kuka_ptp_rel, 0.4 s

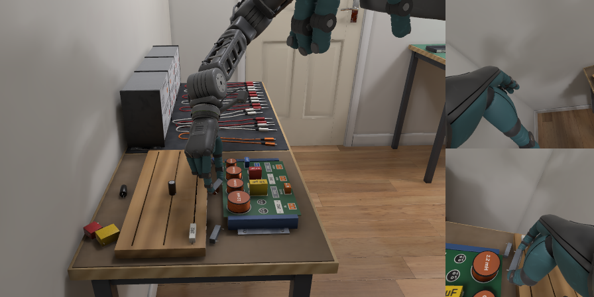R joints 22 50 -58 104 64 -33 -5, 430 -120 89, -10 24 -96, 70 70 10, 26, tips 15 18 124, 15 73 125, 7 45 63, -10 43 56. L joints 49 60 -30 135 59 -100 53, 449 242 459, 0 0 -100, -100 0 0, 96, tips 15 12 123, 21 -106 124, 4 -106 125, -13 -107 122. Torso joints 482. Base. Camera 702 497 514, -38 -81 -45, -90 43 -1

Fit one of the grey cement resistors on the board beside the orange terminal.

R: PTP_REL {A1 -10.47, A2 0.97, A3 2.55, A4 11.92, A5 -32.55, A6 -3.51, A7 11.76}
R: GRIP(11.4)
R: SET_thumb({thumb_x 0.1, thumb_y -5.0, thumb_z 1.5})
R: SET_index({index_x -0.4, index_y 4.2, index_z 1.1})
